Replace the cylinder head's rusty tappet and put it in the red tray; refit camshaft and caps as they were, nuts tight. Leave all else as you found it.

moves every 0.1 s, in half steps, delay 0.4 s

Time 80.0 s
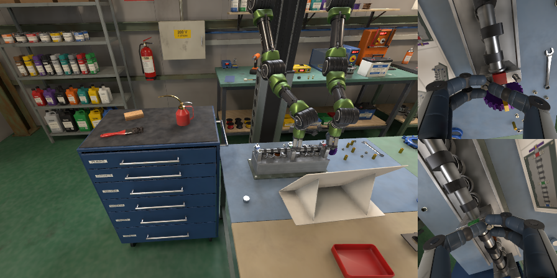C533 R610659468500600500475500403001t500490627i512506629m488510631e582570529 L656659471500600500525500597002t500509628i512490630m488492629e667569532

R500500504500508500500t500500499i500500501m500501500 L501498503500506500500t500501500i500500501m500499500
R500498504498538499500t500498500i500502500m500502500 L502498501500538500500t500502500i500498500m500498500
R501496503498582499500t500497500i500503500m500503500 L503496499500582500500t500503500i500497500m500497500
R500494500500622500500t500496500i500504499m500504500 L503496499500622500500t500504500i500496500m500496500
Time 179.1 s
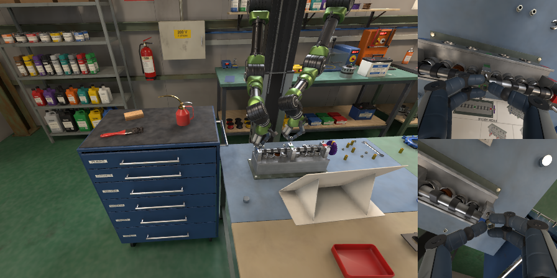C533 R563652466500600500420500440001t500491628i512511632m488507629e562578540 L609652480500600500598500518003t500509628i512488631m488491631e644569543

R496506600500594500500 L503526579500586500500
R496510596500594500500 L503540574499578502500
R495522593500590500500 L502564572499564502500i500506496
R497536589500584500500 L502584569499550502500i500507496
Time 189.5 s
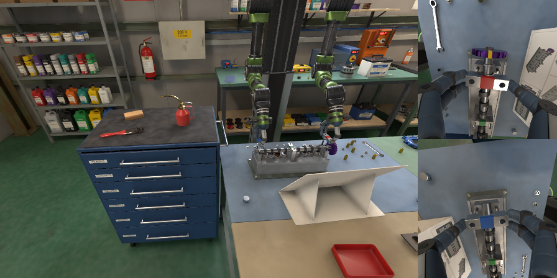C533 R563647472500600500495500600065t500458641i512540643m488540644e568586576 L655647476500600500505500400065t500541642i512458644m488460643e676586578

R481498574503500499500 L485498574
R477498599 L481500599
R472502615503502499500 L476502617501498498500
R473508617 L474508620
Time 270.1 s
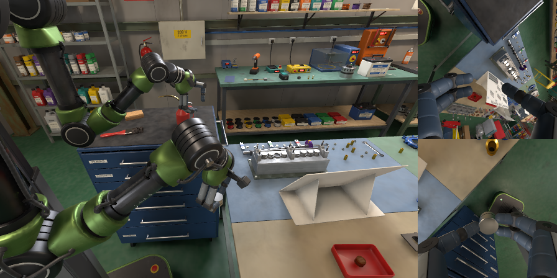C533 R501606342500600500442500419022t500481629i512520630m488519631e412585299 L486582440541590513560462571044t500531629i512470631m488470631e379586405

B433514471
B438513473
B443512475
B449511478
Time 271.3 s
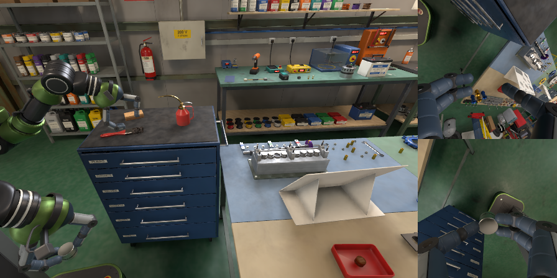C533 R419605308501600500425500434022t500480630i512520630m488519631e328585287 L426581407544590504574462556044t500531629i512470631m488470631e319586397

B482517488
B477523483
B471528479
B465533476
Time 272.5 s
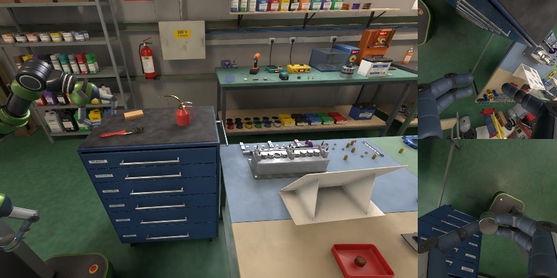C533 R382606315500600500416500446022t500480630i512520630m488519631e288585307 L404582412543590497581462544044t500531629i512470631m488470631e294586418

B448552462
B449551463
B451549464
B454546466
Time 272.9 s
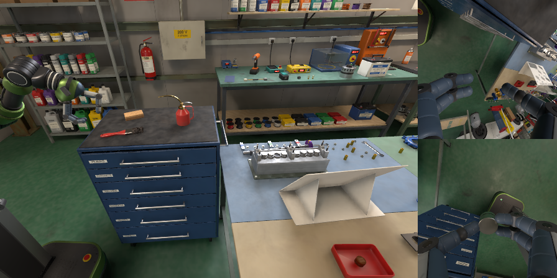C533 R354605325500600500411500455022t500480630i512520630m488519631e260585327 L386582419543590493586462535044t500531629i512470631m488470631e278586437

B457542469
B461538472
B465534475
B471529479
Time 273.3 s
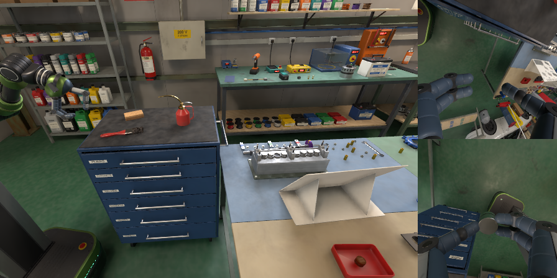C533 R328605339500600500406500465022t500480630i512520630m488519631e235585350 L370582428542590488589462526044t500531629i512470631m488470631e265586457

B476523483
B482517487
B487511491
B494506495
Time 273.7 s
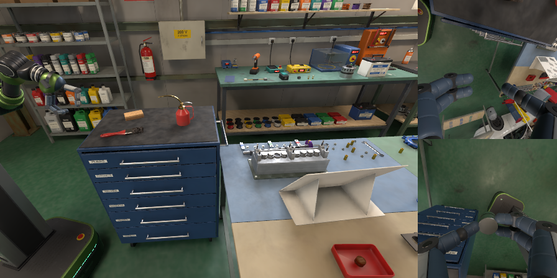C533 R309605351500600500404500473022t500480630i512520630m488519631e217585370 L358581437541590484591462519044t500531629i512470631m488470631e256586474

B497503497
B495506495
B490511490
B485517485
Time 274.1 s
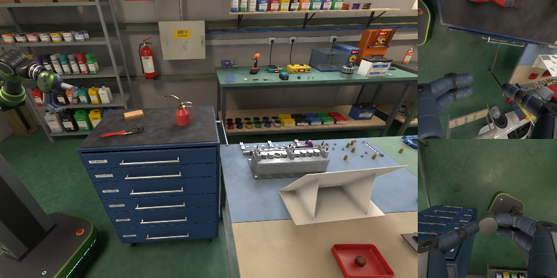C533 R300605357500600500403500477022t500480630i512520630m488519631e209585380 L353582441540590483591462515044t500531629i512470631m488470631e252586482

B480523480
B475529476
Rt500505497i500496499m500495497 B471534472
B468538468
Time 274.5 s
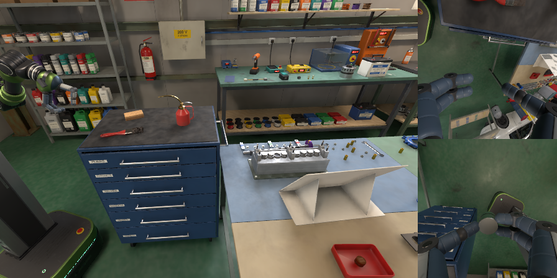C533 R298606357500600500402500478022t500480630i512520630m488519631e207585383 L353582440539590483592462513044t500531629i512470631m488470631e252586485

B465542463
B462546460
B459550457
B457553455
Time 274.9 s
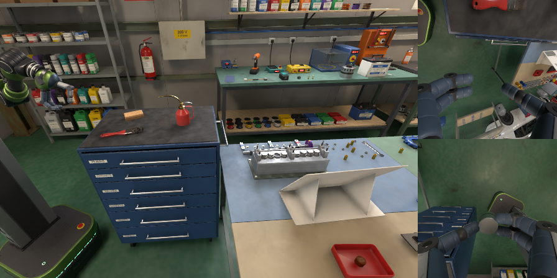C533 R286605367500600500401500485022t500480629i512520630m488519630e197585398 L346581446539590480592462507044t500531629i512470631m488470631e249586496

B455555453
B453557452
B452558451
B452559450
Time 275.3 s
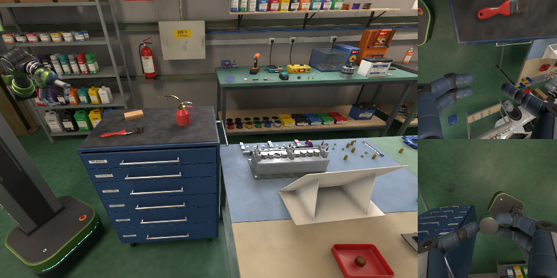C533 R270606382500600500400500496022t500480629i512520630m488519630e185585423 L338582454536590476593462497044t500531629i512470631m488470631e247586515

B452559450
B452558450
B453557451
B455555453
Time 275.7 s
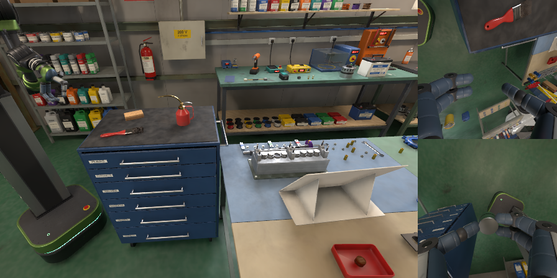C533 R251605404500600500400500510022t500481629i512520630m488519630e173585456 L329582466532590471591462484044t500531629i512470631m488470631e247586539

B457553455
B459550457
B461547460
B464542464
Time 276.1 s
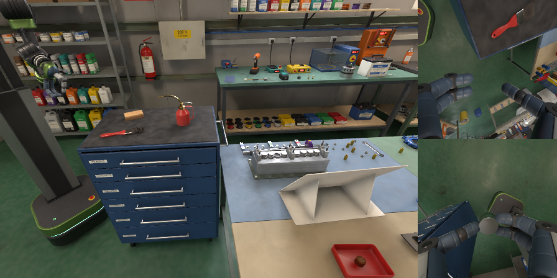C533 R236605429500600500403500524022t500481629i512520630m488519630e166585492 L321582479528590466588462471044t500531629i512470631m488470631e251586563

B468538467
B472533471
B476529475
B480523480
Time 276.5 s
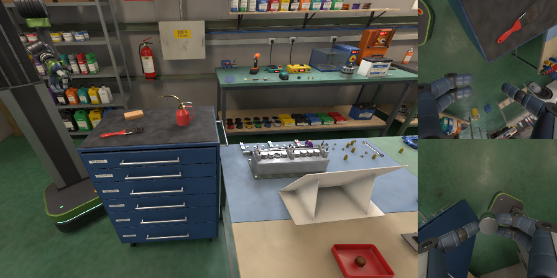C533 R225605453500600500407500536022t500481629i512520630m488519630e164585523 L317582492523590463584462460044t500531629i512470631m488470631e257586583

B485518485
B490511490
B495506495
B497504497
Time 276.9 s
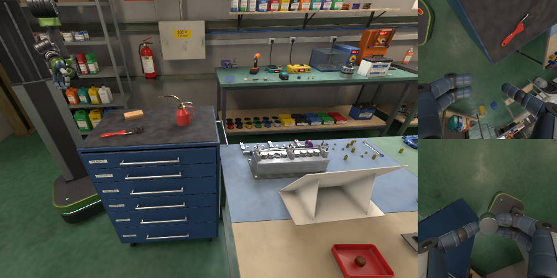C533 R220605470500600500410500544022t500481629i512520630m488519630e164585545 L314581501520590461580462453044t500531629i512470631m488470631e262586597

B496507496
B493514491
B489523486
B485531482
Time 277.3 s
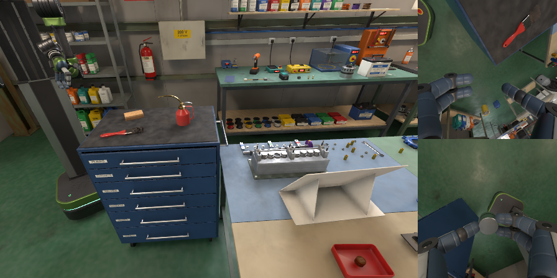C533 R219605476500600499412500547022t500481629i512520630m488519630e165585553 L314582504519590460578462451044t500531629i512470631m488470631e265586602

B481538478
B478545474
Rt500504499 B476551471
B475555468
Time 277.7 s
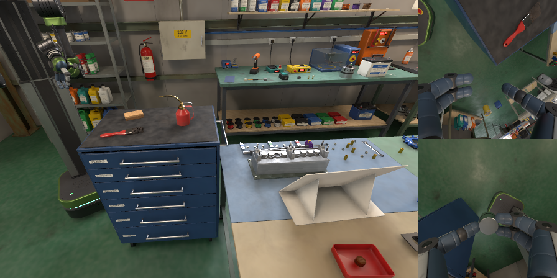C533 R218606479500600500413500549022t500481629i512520630m488519630e168585559 L314582505518590461577462449044t500531629i512470631m488470631e268586605

B473559465
B471563463
B469565462
B469567461
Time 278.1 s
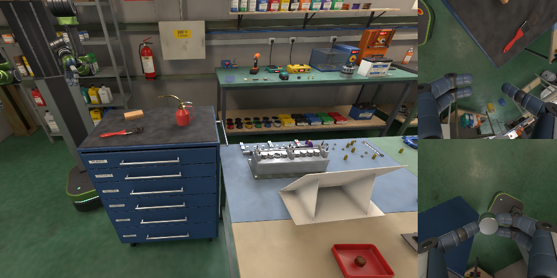C533 R222605497500600500416500555022t500480629i512520630m488519630e177585579 L319581516515590459573462444044t500531629i512470631m488470631e280586618

B469568460
B469568461
B469566462
B471563463
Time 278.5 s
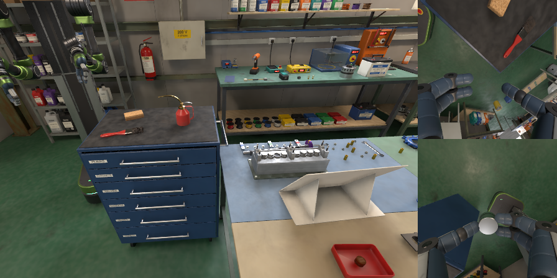C533 R228606518500600500423500563022t500480629i512520630m488519630e192585605 L327582527511590458567462436044t500531629i512470631m488470631e299586633

B472560464
B474556467
B476552470
B479546473
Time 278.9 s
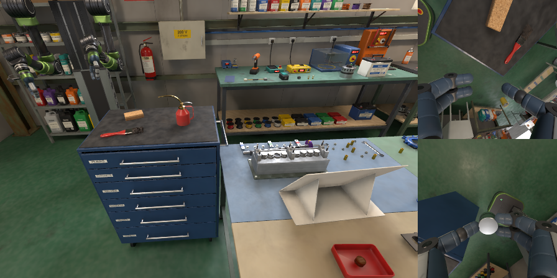C533 R238605542500600500430500572022t500480629i512520630m488519630e212585632 L338582540506590457560462429044t500531629i512470631m488470631e321586648

B481539477
B484532481
B488525485
B491517490
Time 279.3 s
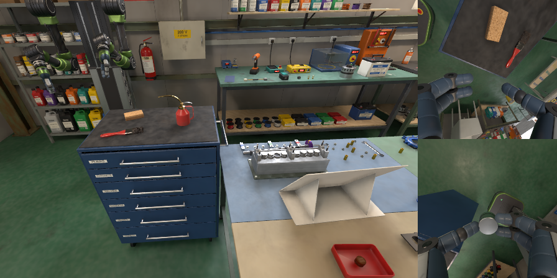C533 R249605561500600500438500578022t500480629i512520630m488519630e231585653 L347582549502590456552462424044t500531629i512470631m488470631e342586658

B495509495
B498504498
B501504499
B501508500
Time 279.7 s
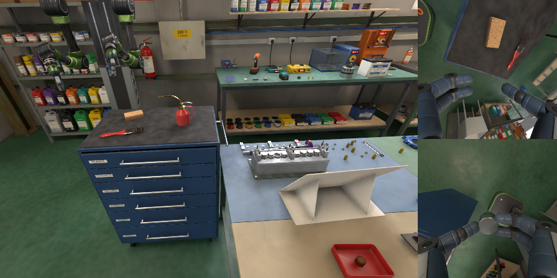C533 R256605572500600500442500582022t500480629i512520630m488519630e243585665 L354582554499590456548462421044t500531629i512470631m488470631e354586663

B501514500
B500519500
B501524500
B501528500
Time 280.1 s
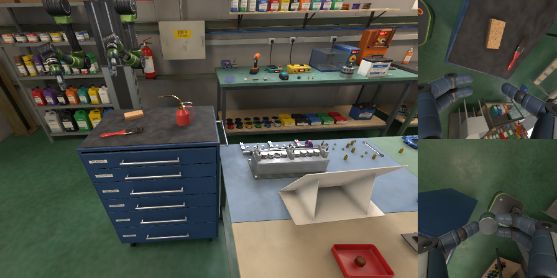C533 R257605574500600500443500582022t500480629i512520630m488519630e246585667 L354582555499590456547462420044t500531629i512470631m488470631e357586664

B501533499
B501537499
B502541499
B502545500
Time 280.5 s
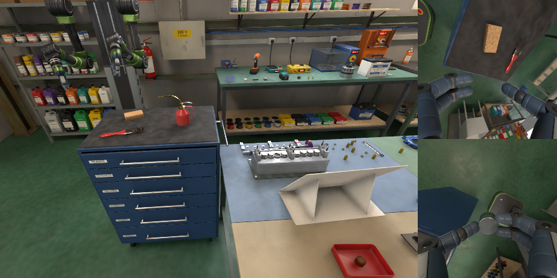C533 R264606574500600500443500582022t500480629i512520630m488519630e253585667 L361582555499590457547462420044t500531629i512470631m488470631e364586664

B502549499
B502553499
B502556499
B502559500
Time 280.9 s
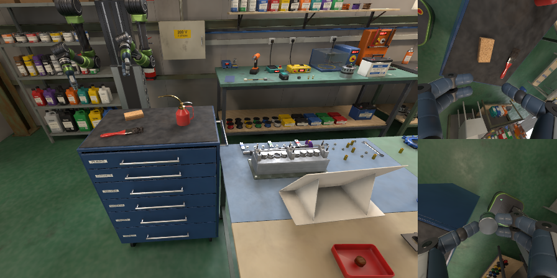C533 R279606574500600500443500582022t500480629i512520630m488519630e268585668 L376582555499590457547462420044t500531629i512470631m488470631e379586665

B503562499
B503565499
B503567499
B502569499
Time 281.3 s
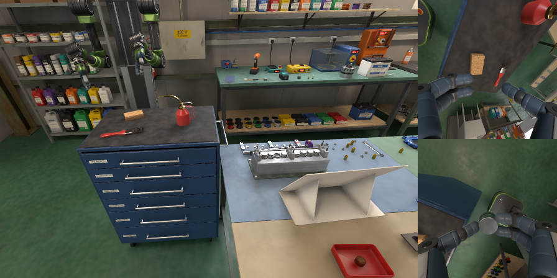C533 R300606575500600500443500582022t500480629i512520630m488519630e289585669 L397582556499590457547462420044t500531629i512470631m488470631e400586665

B503571499
B503572499
B503573499
B503574499
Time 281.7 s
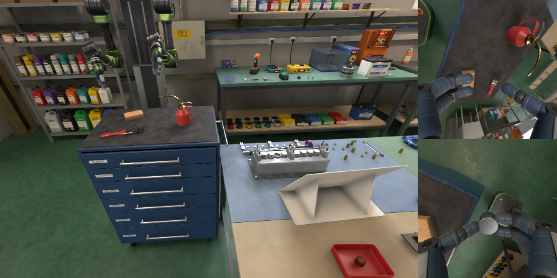C533 R326606576500600500444500583022t500480629i512520630m488519630e316585669 L423582556498590457546462420044t500531629i512470631m488470631e426586666

B503575499
B503575498
B503575498
B503575499
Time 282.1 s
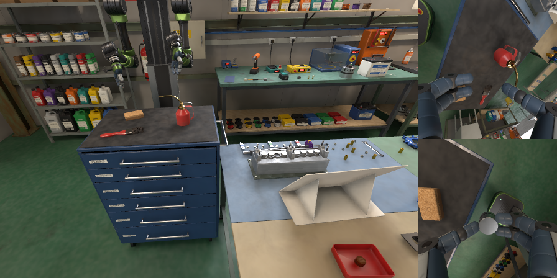C533 R356605577500600500444500583022t500480629i512520630m488519630e345585670 L453582557498590457546462420044t500531629i512470631m488470631e456586666

B503574499
B503572499
B503571499
B502569499
